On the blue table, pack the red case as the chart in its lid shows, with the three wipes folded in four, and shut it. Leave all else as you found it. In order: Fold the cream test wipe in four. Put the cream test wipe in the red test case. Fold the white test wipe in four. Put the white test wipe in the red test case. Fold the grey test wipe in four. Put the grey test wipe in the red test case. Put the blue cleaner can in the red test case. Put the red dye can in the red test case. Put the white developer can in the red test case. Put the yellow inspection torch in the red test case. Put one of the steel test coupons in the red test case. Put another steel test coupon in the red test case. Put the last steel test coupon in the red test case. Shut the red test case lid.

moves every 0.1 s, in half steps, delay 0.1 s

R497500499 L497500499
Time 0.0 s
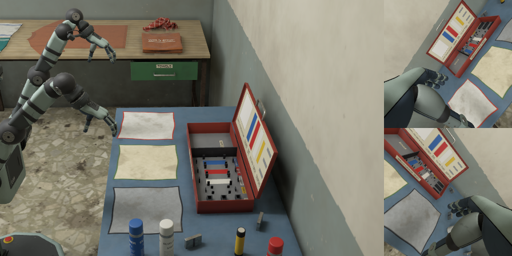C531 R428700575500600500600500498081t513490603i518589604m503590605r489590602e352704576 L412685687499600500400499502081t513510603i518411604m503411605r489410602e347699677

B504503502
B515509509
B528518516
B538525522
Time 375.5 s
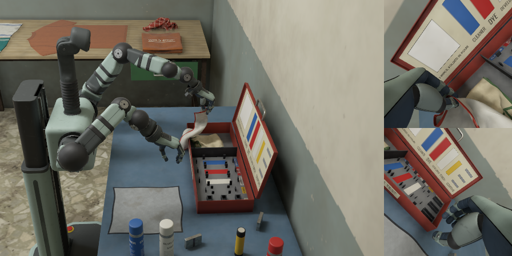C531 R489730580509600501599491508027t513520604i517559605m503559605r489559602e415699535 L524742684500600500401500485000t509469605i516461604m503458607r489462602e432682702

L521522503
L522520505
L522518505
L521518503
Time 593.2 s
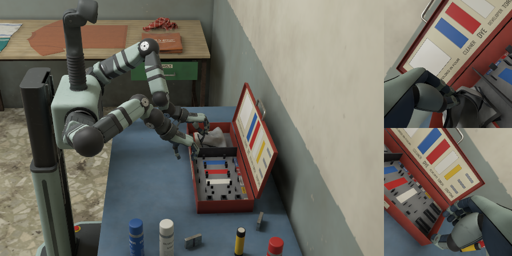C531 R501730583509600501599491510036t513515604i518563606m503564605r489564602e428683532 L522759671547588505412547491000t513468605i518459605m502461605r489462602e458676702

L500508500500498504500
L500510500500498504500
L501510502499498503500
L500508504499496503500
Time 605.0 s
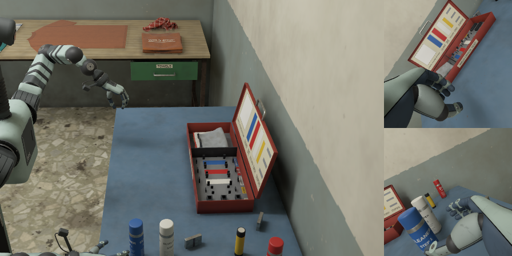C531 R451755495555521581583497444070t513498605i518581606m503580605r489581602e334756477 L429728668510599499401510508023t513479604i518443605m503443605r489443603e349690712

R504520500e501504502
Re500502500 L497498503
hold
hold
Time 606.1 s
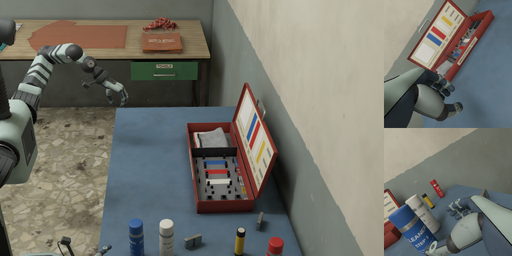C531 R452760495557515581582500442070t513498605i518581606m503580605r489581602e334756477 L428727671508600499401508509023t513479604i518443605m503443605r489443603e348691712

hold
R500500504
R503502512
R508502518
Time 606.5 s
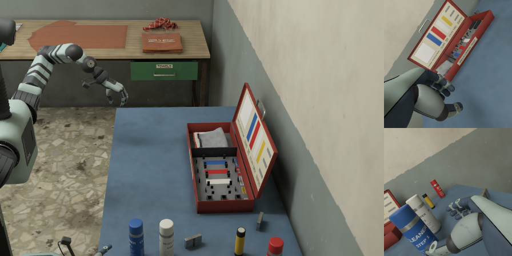C531 R453760495557514581582500442070t513498605i518581606m503580605r489581602e334757477 L428727671508600499401508509023t513479604i518443605m503443605r489443603e348691712

R510502522e510498498
R512502525e511490490
R513504527e514492491
R513504529
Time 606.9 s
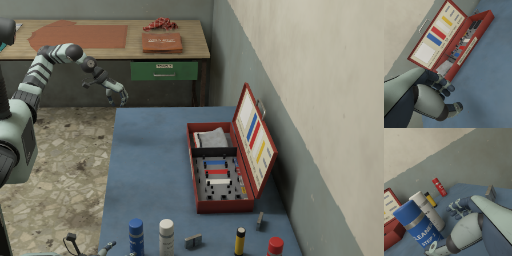C531 R455761500557514581582500442070t513498605i518581606m503580605r489581602e336756477 L428727671508600499401508509023t513479604i518443605m503443605r489443603e348691712

R515504528
R517504527
R517504527
R515504528
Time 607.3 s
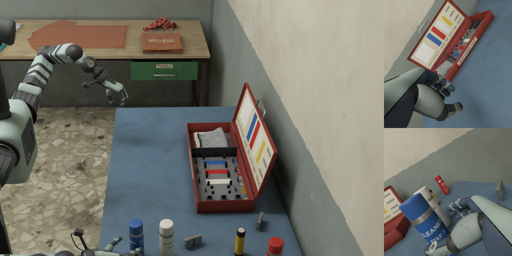C531 R459762507557514581582500442070t513498605i518581606m503580605r489581602e340757477 L428727671508600499401508509023t513479604i518443605m503443605r489443603e348691712

R514502525 L497498499
R515502522e521498497
R513502518503500501500e518492492
R508502512e513496494
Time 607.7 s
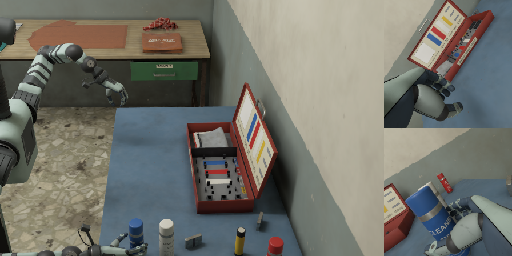C531 R463763512557514581582500442070t513498605i518581606m503580605r489581602e344759477 L428727671508600499401508509023t513479604i518443605m503443605r489443603e348691712

R503500505
hold
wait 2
Rt500503500i500498500m500497500r500497500
Rt500507500i500494500m500493500r500493500
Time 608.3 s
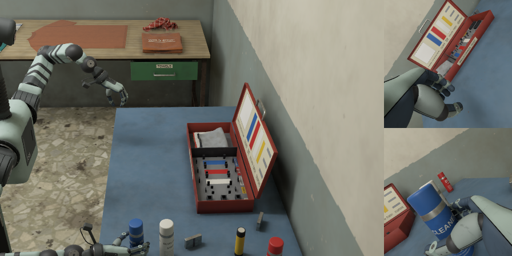C531 R464763513557513581582501442070t513498605i518581606m503580605r489581602e346758476 L428727671508600499401509509023t513479604i518443605m503443605r489443603e348691712

Rt500510500i500491500m500490500r500490500
Rt500511500i500490500m500489500r500489500
Rt500511500i500490500m500489500r500489500
Rt500511500i500490500r500490500
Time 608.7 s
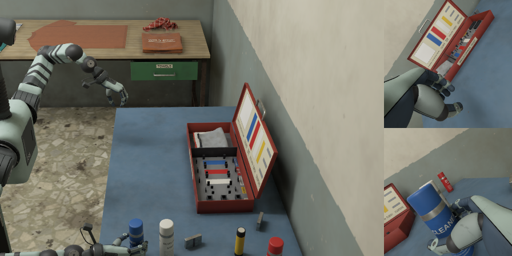C531 R464763513557513581582501442052t513507605i518572606m503571606r489572602e346758476 L428727671508600499401508509023t513479604i518443605m503443605r489443603e348691712

Rt500503500i500496500m500494500r500495500
Rt500498500i500495500m500499500r500501500
Rt500505499i500497499m500498499r500499500
Rt501517497i500491498m500496498r500498499
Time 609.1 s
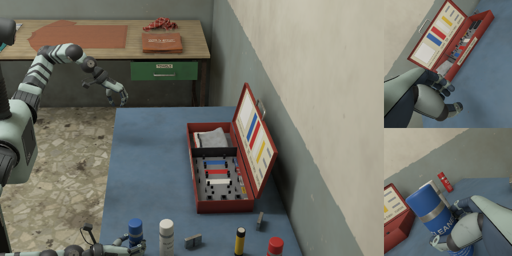C531 R464763513557513581582501442041t513511605i518564606m503565606r489565602e346758476 L428727671508600499401508509023t513479604i518443605m503443605r489443603e348691712

Rt502528493i500486497m500493498r500496499
Rt502529493i499485497m500492498r500496499
Rt502529492i499483496m501490498
Ri499483496m501489498r501495500
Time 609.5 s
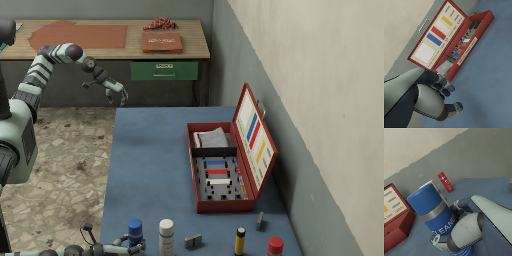C531 R464763513557513581582501442035t513515604i518562605m503564605r489565602e346758476 L428727671508600499401508509023t513479604i518443605m503443605r489443603e348691712

Rt501525493
Rt501522494i500485497m500491498
Rt500520495i500487497m500492498r500496499
Rt500517497i500489498m500494499
Rt500515497i500491498
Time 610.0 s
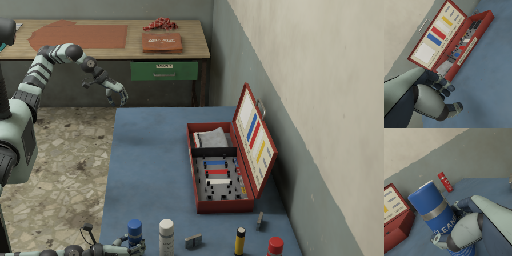C531 R464763513557513581582501442035t513515604i518561605m503563605r490564602e346758476 L428727671508600499401508509023t513479604i518443605m503443605r489443603e348691712

Rt500513498i500492499m500495499r500498500
Rt500513498i500493499
Rm500496499
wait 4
Rt501522495i499488497m500493498r500496499
Rt502529492i499485496m500491497
Ri499484496r500495499e502486490
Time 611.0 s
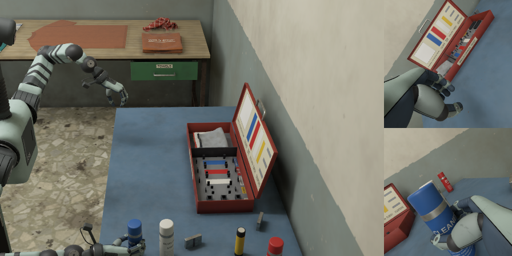C531 R464763513557513581582501442035t513514604i518561605m503562606r489564602e346758476 L428727671508600499401508509023t513479604i518443605m503443605r489443603e348691712

Rt502529491m501490497e508462474
Ri500483495e514448467
Re518444467
Rt501528492e521442470
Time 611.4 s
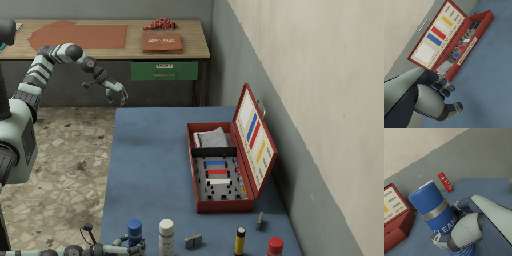C531 R464763513557513581582501442034t513515604i518561605m504562605r489564602e348751472 L428727671508600499401508509023t513479604i518443605m503443605r489443603e348691712

Rt501527493i499484496e526442475
Rt501525494i499486497m500491498e528446480
R497486499t501524494r501496500e522452485
R498470501t501523494i499487497m500492498e512458488
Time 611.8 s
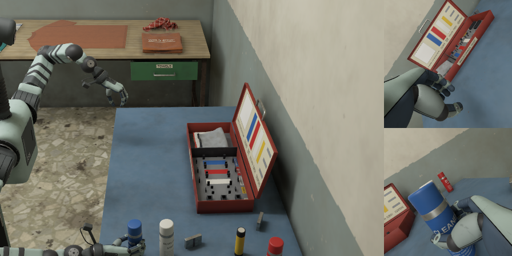C531 R464763513557513581581501442034t513515604i518561605m504562605r489564602e353738466 L428727671508600499401508509023t513479604i518443605m503443605r489443603e348691712

R497460503499500498500t500522495e508460490
R496458506497498497500t500521495i500488497e507464492
R497458512494494496500
R497456517491490491500
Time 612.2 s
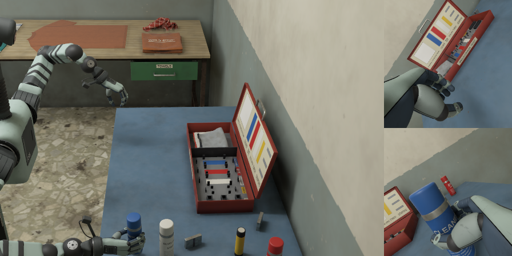C531 R464755514557514581582499443034t513515604i518561605m503562606r490564602e355729464 L428727671508600499401508509023t513479604i518443605m503443605r489443603e348691712

R498454523488488488500t501523495i499487497
R496456530486486489500
R495456537486486489500
R493458543488486488500t501524494
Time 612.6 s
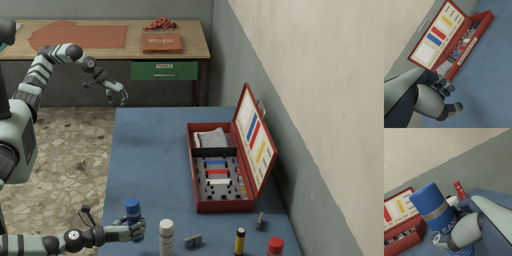C531 R463746520550517585587487452034t513515604i517561605m503562606r490564602e355727463 L428727671508600499401508509023t513479604i518443605m503443605r489443603e348691712

R493464543488484488500
R495474542485484487500t501525494r500495499
R495482542484484485500t501525493i500486496m500491497
R497486541484484485500
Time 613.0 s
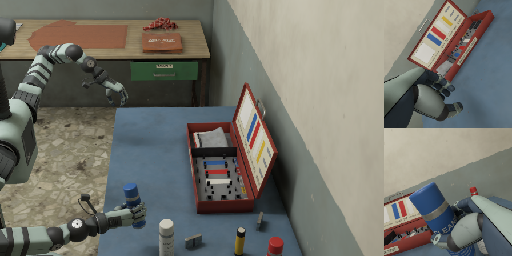C531 R462740529542522588590474464034t513515604i517561605m503562606r489564602e360722463 L428727671508600499401508509023t513479604i518443605m503443605r489443603e348691712

R499488540483482486500
R499490540483482486500t501527493
R498490543483482486500t501528492i500485496
R498490543484482483500
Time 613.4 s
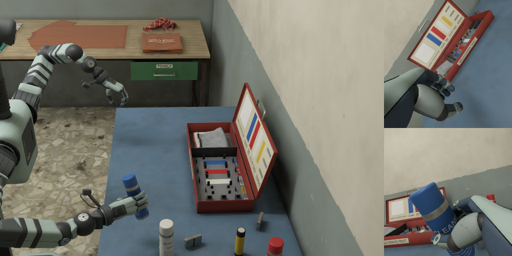C531 R462738539532530590590461481034t513515604i518560605m503562605r489564602e370710465 L428727671508600499401508509023t513479604i518443605m503443605r489443603e348691712

R500488544484480483500t501527493i500486497
R500490544482480484500
R501490546482480484500t501525494
R501492546482480484500
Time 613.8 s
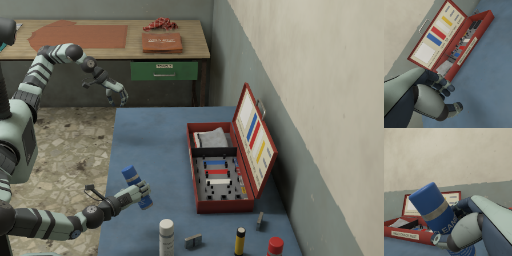C531 R462737549523539589586449500034t513515604i518560605m503562605r489564602e380703469 L428727671508600499401508509023t513479604i518443605m503443605r489443603e348691712

R502490547482482484500t501524494i499487497m500492498
R502492547482482484500t501523494i499488497
R502492547481480482500m501493498r501496499
R500492548481480482500t501523495
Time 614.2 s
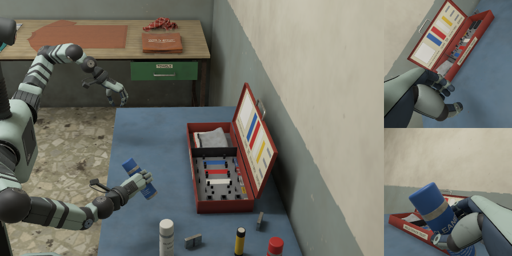C531 R463736559515549586577440521034t513514604i518560605m503562605r489563602e389697475 L428727671508600499401508509023t513479604i518443605m503443605r489443603e348691712

R501492550481480482500t501524494
R502492552480480485500
R502494552480480485500
R502494552481480482500
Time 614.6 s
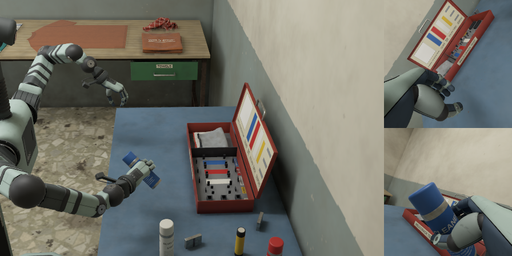C531 R464735570509560579565436541034t513514604i518560605m504562605r490564602e397692483 L428727671508600499401508509023t513479604i518443605m503443605r489443603e348691712

R502496552481480482500
R501496555482480484500
R499496555483482486500
R499496555484484485500
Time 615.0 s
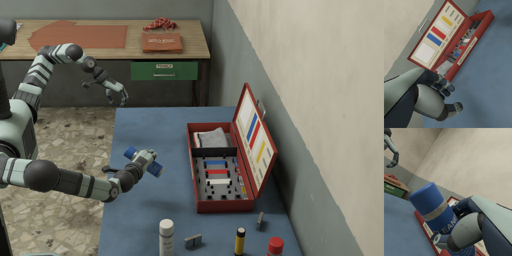C531 R464735582505570571548436560034t513514604i518560605m504562605r490564602e404687493 L428727671508600499401508509023t513479604i518443605m503443605r489443603e348691712

R499498555487486486500
R500500557486486489500
R499502555486486489500
R499504555488486488500
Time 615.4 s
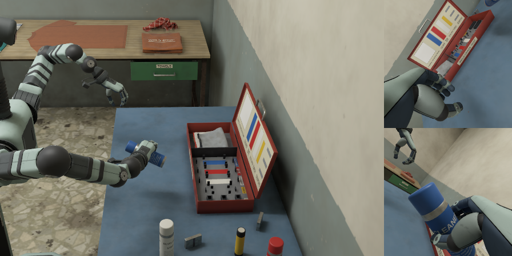C531 R465735595505577563535439571034t513514604i518560605m504562605r490564602e410683505 L428727671508600499401508509023t513479604i518443605m503443605r489443603e348691712

R499508555488488488500
R499510555488488488500
R499508555489488490500
R498508554489488490500
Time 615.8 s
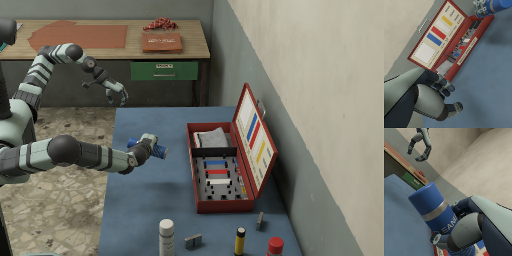C531 R465738608506583556522444580034t513514604i518560605m504562605r490564602e414682517 L428727671508600499401508509023t513479604i518443605m503443605r489443603e348691712

R498510552489488490500
R498512552490488492500
R499512551491490491500
R499512549491490491500
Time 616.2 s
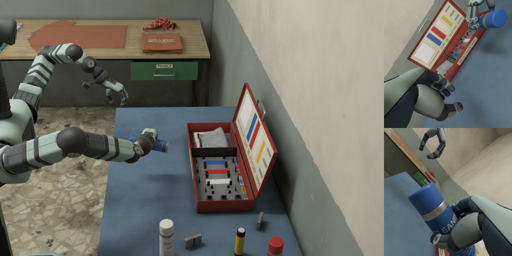C531 R465741620506587549511450586034t513514604i518560605m504562605r490563602e417683529 L428727671508600499401508509023t513479604i518443605m503443605r489443603e348691712

R498510547490490492500
R499510545490490492500
R498510543491490491500
R497510541493492490500
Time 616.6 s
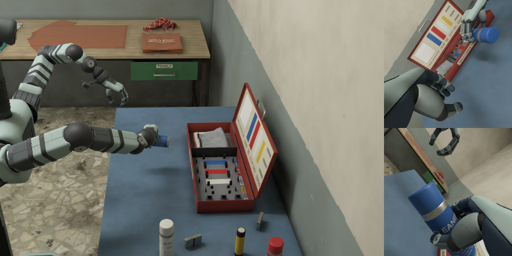C531 R466744631508590543501457590034t513514604i518560605m504562605r490563602e418685540 L428727671508600499401509509023t513479604i518443605m503443605r489443603e348691712

R498510538492492493500
R499510536493492494500
R498506525496494495500
R497500508
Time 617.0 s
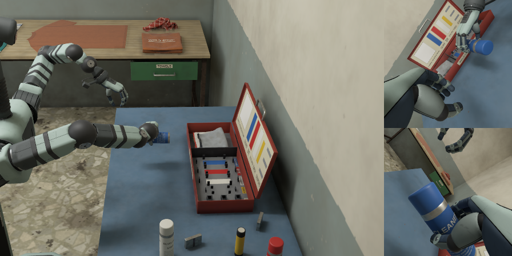C531 R466747639510592539493462592034t513514604i518561605m504562605r490563602e419689550 L428727671508600499401509509023t513479604i518443605m503443605r489443603e348691712

R497496499
hold
hold
hold
